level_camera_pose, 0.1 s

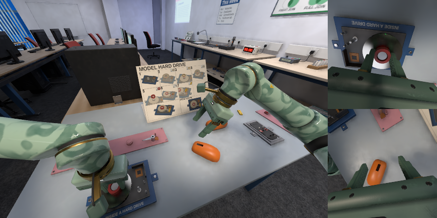R 138 310 299, -42 91 -1, -3 0 100, 75. L -149 384 121, 0 100 0, -98 0 -20, 35. Base. Camera 429, 0 61 79, 100 0 0
R534578325458591499497500600075 L463596280500600500402500480035 B500500500

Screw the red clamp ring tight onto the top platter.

L463596280500600500402500478050
